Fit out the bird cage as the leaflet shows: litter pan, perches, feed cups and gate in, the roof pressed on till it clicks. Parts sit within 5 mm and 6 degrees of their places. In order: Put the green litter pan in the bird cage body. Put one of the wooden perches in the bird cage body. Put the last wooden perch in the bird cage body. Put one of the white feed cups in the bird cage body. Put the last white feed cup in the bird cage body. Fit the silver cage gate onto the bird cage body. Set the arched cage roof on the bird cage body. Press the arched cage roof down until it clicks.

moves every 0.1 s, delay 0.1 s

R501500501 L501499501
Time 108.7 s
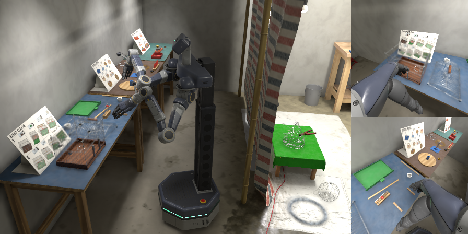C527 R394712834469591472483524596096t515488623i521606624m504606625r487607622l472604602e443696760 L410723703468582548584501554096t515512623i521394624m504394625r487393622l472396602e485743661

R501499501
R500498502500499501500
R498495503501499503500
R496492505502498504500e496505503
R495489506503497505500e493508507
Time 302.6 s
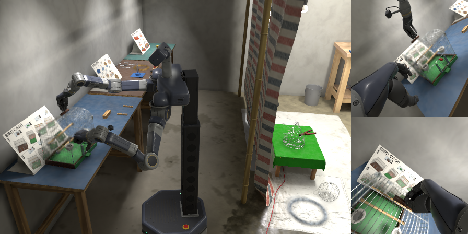C527 R324709685495600502403494525000t515548623i521554626m505551625r487551622l472553610e397690736 L370729613467591526572542445057t514489624i524417625m507418625r490459566l479461560e462742591

R501511502t506533480i502477489m500491495
R501514502t507536476i500475487m501490494
R500516502500501498500
R500517503m502490496
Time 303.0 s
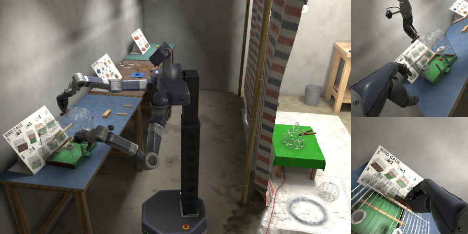C527 R324710685493600501403493525000t513551622i521554625m503551623r487551622l472553610e396691737 L370728613466591526572542445057t514489624i524417625m507418625r490459566l479461560e462742591

Rt507530480i498477489m502491497
R500516503t506526484i498480490m502492498r500497500l500497500
Rt505522488i498483492m501494499r500500499l500500499
Rt504517491i497485493m500495499
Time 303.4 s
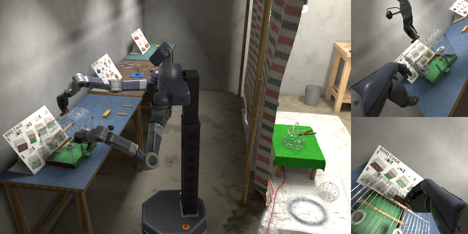C527 R324710685493600502404493526000t514552621i522554626m504551623r487550622l472552610e396691737 L370728613466591526572542445057t514489624i524417625m507418625r490459566l479461560e462742591

Rt503514494i498487495m500496500r500502500
Rt504515493i500484494
R500513502t504516492m501495499
R500507502t504517491i499483493
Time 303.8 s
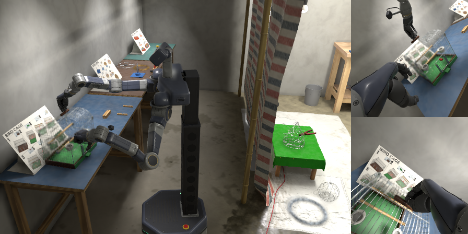C527 R324710685493600501404493526000t514552621i521556626m504551623r487551622l472553609e396691737 L370728613466591526572542445057t514489624i524417625m507418625r490459566l479461560e462742591

R500501502
R501496502t503516492i499484493
R502494501t503512493i497488494m500498499r500501500l500502501
Rt501498499i498497498m500505500r500507500l499508501
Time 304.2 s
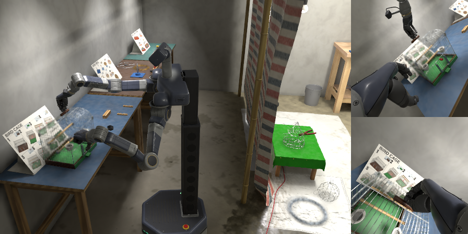C527 R323710685495600502404495526000t515551622i523554626m504551624r487551622l472553609e397690736 L369729613467591526572542445057t514489624i524417625m507418625r490459566l479461560e462742591

Rt501481502i499509500m500510500r500515500l500513501
Rt501476503i499513500m500515501r501511500l500511500
Ri499511500m500511501r500510500l500507500
R500500502m500507501l501506499
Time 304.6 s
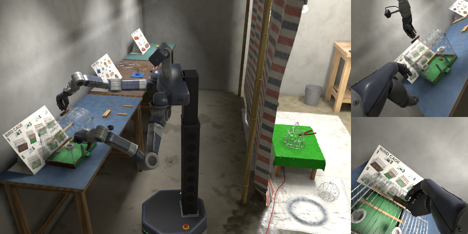C527 R324708685495600502404495526009t515537623i522561625m504561624r487563622l472564610e397689736 L370728613466591526572542445057t514489624i524417625m507418625r490459566l479461560e462742591

hold
Rr500501500
R502502501
R502508501
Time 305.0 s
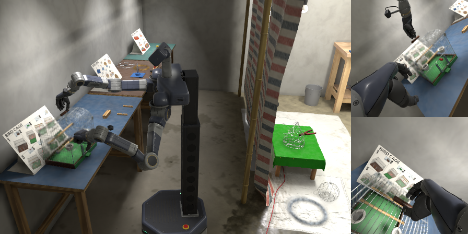C527 R324709685495600502404495526025t515527624i521567625m504567625r487568622l473570609e397689736 L370729613467591526572542445057t514489624i524417625m507418625r490459566l479461560e462742591

R501513502
R501514502
R502510502
R502504501
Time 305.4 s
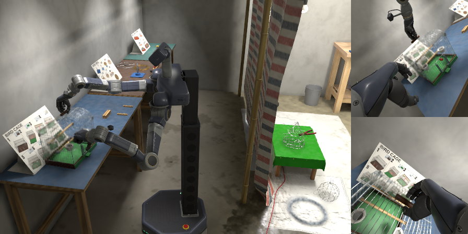C527 R324713685495600502404495526026t515527624i521567625m504567625r487568622l473570609e396693737 L370729613467591526572542445057t514489624i524417625m507418625r490459566l479461560e462742591

hold
Rt500503500i500496500m500496500r500495500l500496500
Rt500504500m500495500
Rt500504500i500495500m500495500r500494500l500495500
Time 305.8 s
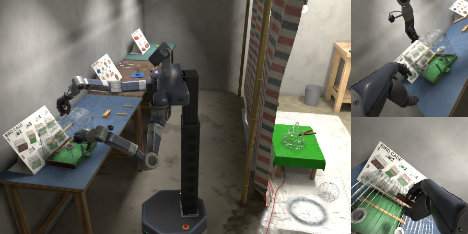C527 R324715685495600502404495526024t515527624i521566625m504567625r487567622l473570609e396693737 L370729613467591526572542445057t514489624i524417625m507418625r490459566l479461560e462742591

Rt500504500i500495500m500495500r500494500l500496500
Ri500495500m500495500r500494500l500496500
Rt500503500i500495500m500495500r500494500l500496500
Rt499499500i500495500m500495500r500500499l500496500
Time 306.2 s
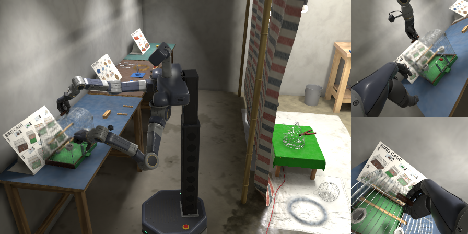C527 R324715685495600502404495526013t516532624i521560625m504560625r487560622l473564609e396693737 L370729613467591526572542445057t514489624i524417625m507418625r490459566l479461560e462742591

Rt500503499i500498499m500499499r500497499l500493500
Rt501510497i500496498m500498498
Rt501517495i500494497m501497498r501497499
Rt501516495i499492497r501496499
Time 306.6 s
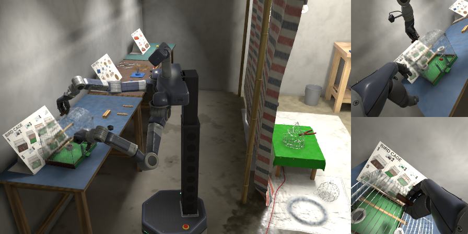C527 R324715685495600502404495526011t515532624i521558625m504559625r487559622l472557609e396693737 L370729613467591526572542445057t514489624i524417625m507418625r490459566l479461560e462742591

R502497501m500495498
R501495501t501515495i499491497l500499500
Rr500495498
R502495502i500492497
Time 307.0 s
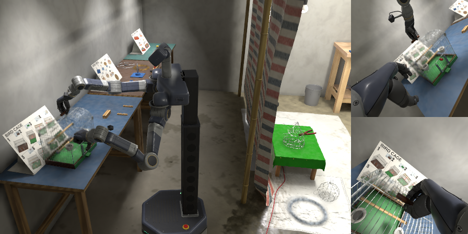C527 R324715685496600502403495526009t515534624i520558625m504558625r487559622l472555609e396693737 L370729613467591526572542445057t514489624i524417625m507418625r490459566l479461560e462742591

hold
hold
R502497501
R502498501t501512496i500494498m501497499r501497499
Rt500504499i500498500m500499500r500499500
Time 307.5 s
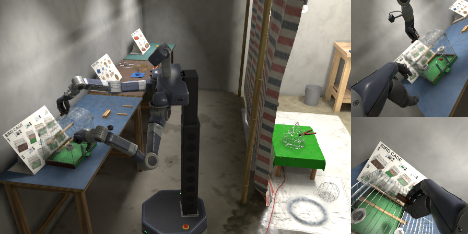C527 R324715685495600502403495526009t515533624i521557625m503558625r487559622l472555609e396694737 L370729613467591526572542445057t514489624i524417625m507418625r490459566l479461560e462742591

Rt500499500i500501500m500501500r500501500l500501500
Rt500498500i500502500m500502500r500502500l500503500
Rt500497500i500503500m500503500r500503500l500504500
Rt500496500i500504500m500504500r500504500l500505500
Rt500491500i500510500m500510500r500510499l500515500
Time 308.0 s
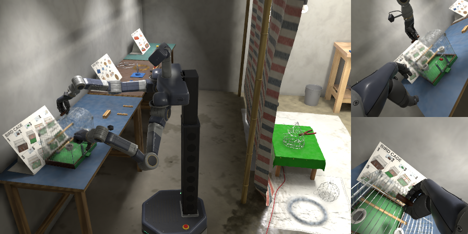C527 R324714685495600501404495526015t515531624i521560625m504561626r487561622l472557609e396693737 L370729613467591526572542445057t514489624i524417625m507418625r490459566l479461560e462742591

Rt500494500
Rl500510500
Rl500504500
R502500502
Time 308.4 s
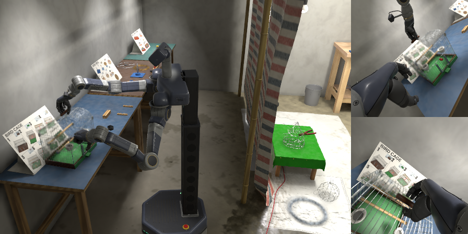C527 R324714685495600502404495526031t515524624i521570626m504570626r487570621l472571609e396693737 L370729613467591526572542445057t514489624i524417625m507418625r490459566l479461560e462742591

hold
R501498502t500497500i500503500m500503500r501503500l500504500
R501489502t500488500i500512500m500512500r501512500l500512500
R502480501t500486500i500513500m500513500r500513500l501512500
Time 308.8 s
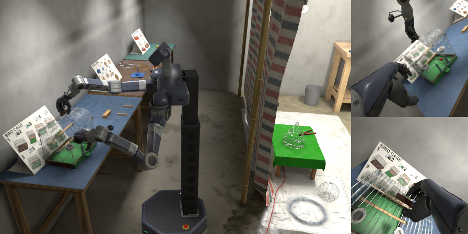C527 R324714685495600502404495526035t515522624i521572626m504572626r487573622l472575609e396693737 L370729613467591526572542445057t514489624i524417625m507418625r490459566l479461560e462742591

R506475500500500501500i500510500
R510474499501500503500l500503500
R513479498503500509500l500502500
R515485498504500514500l500501500e497502512
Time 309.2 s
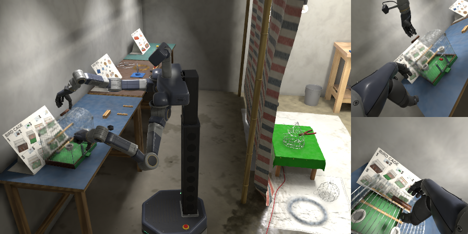C527 R326703685491600503404491526060t515509624i521584626m504584626r487584621l472586609e397688735 L370729613467591526572542445057t514489624i524417625m507418625r490459566l479461560e462742591

R518490497504500515500
R520491497504500515500
R519493496503500513500
R515494497503500510500
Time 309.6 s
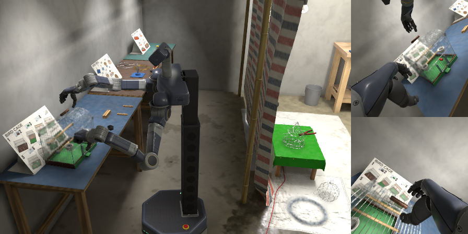C527 R333698683468595509409467525060t515509624i521584626m504584626r487584621l473587609e396690741 L370729613467591526572542445057t514489624i524417625m507418625r490459566l479461560e462742591

R510496499502500507500
R506497500501500504500
hold
R502499501
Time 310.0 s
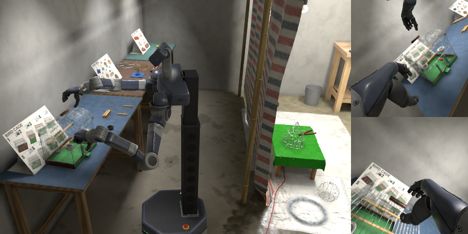C527 R336697682460591511412458524060t515509624i521584626m504584626r487584621l473587609e395691742 L370729613467591526572542445057t514489624i524417625m507418625r490459566l479461560e462742591

R502499501
hold
hold
R501499502500500501500
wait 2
R509498508500498501500
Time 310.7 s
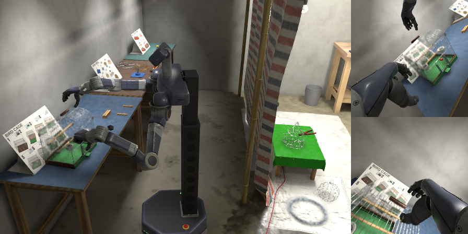C527 R336697682459591511412458524060t515509624i521584626m504584626r487584621l473587609e395691742 L370729613467591526572542445057t514489624i524417625m507418625r490459566l479461560e462742591

R518496515500495503500
R526493523501493504500
R532491528501492505500e499503538
R535491531501491506500e501504542
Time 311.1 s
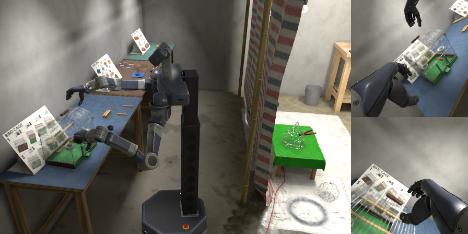C527 R342695687455589509413454517060t515509624i521584626m504584626r487584621l473587609e394693751 L370729613467591526572542445057t514489624i524417625m507418625r490459566l479461560e462742591

R536491532501491506500e504504539
R534492529501492506500e505506536
R529493525501493505500e506504529
R521494519501495503500
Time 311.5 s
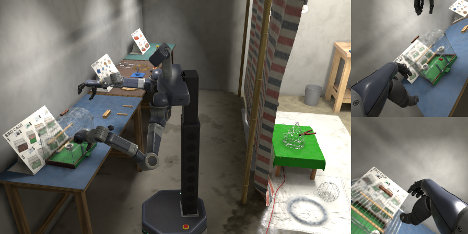C527 R357691700445584503417445505060t515509624i521584626m504584626r487584621l473587609e396695768 L370729613467591526572542445057t514489624i524417625m507418625r490459566l479461560e462742591

R514497512500497501500
R507498506500498500500
R503499503
R502499502500500500500
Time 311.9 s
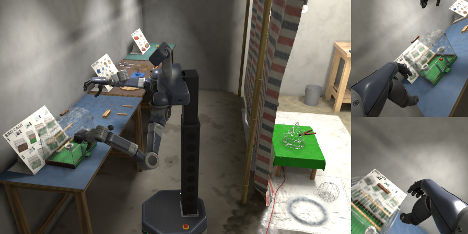C527 R363690706442582500418442500060t515509624i521584626m504584626r487584621l473587609e397696775 L370729613467591526572542445057t514489624i524417625m507418625r490459566l479461560e462742591

hold
hold
R501499501
hold
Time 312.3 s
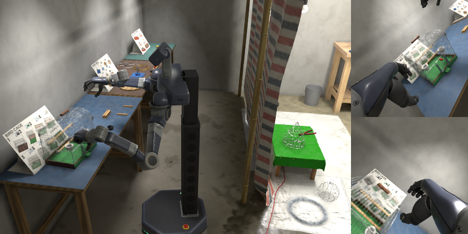C527 R363689706442582500418442500060t515509624i521584626m504584626r487584621l473587609e397696775 L370729613467591526572542445057t514489624i524417625m507418625r490459566l479461560e462742591

hold
hold
hold
hold
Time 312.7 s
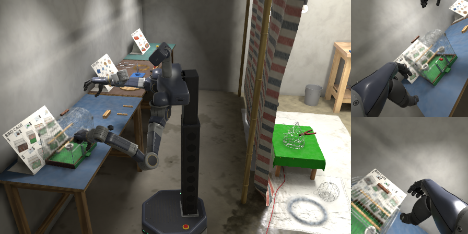C527 R363689706442582500418442500060t515509624i521584626m504584626r487584621l473587609e397696775 L370729613467591526572542445057t514489624i524417625m507418625r490459566l479461560e462742591

done
